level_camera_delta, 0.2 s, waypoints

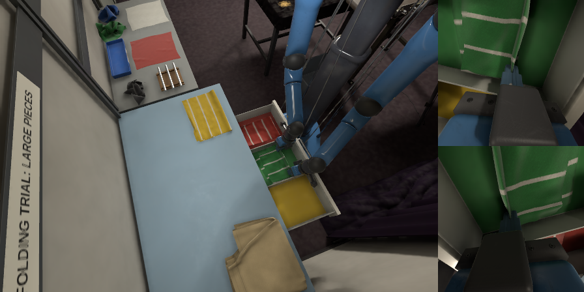R 305 1115 473, -15 99 -6, -93 -16 -33, 4. L 353 1113 332, -23 96 14, 93 17 33, 3. Base. Camera 1826, -4 91 41, 100 4 0

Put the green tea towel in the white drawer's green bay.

R501499501502500497496 L504502501501500496497 B500500500
